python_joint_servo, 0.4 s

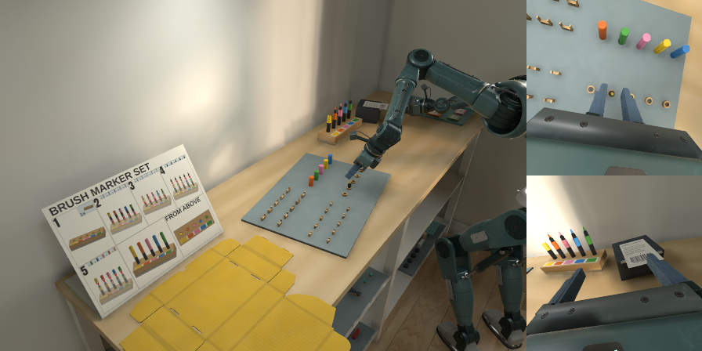R joints 79 -9 -114 47 -45 -16 -34, 654 209 108, 67 72 -18, 73 -68 0, 110. L joints 111 27 108 114 -63 -64 72, 204 652 76, 36 35 -87, 70 -71 0, 25. Torso joints 351. Base. Camera -836 1264 795, 82 -23 -53, -27 -96 0
right.servo_j([1.387, -0.165, -1.998, 0.816, -0.781, -0.282, -0.600])
right.gripper.move(0.110)
left.servo_j([1.929, 0.478, 1.884, 1.988, -1.107, -1.108, 1.248])
left.gripper.move(0.025)
torso.move(0.351)
base.move(0.000, 0.000, 0.000)

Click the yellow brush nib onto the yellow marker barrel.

right.servo_j([1.387, -0.166, -1.998, 0.814, -0.781, -0.281, -0.599])
left.servo_j([1.910, 0.487, 1.916, 1.983, -1.080, -1.096, 1.233])
